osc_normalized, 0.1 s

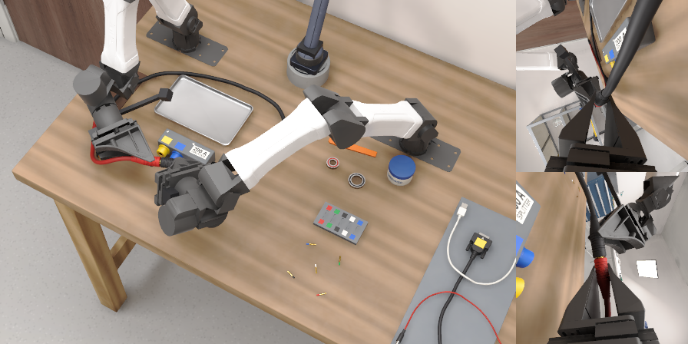R 431 -146 98, 56 82 -12, 14 5 99, 20. L 415 -85 100, -33 -87 -36, 47 18 -86, 21. Camera 1058 449 1422, -46 -25 -85, -49 87 0

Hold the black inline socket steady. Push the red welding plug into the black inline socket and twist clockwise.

[-0.003, 0.000, -0.002, 0.000, 0.000, 0.000, 0.74, -0.002, 0.000, -0.002, -0.001, 0.003, -0.001, 0.71]
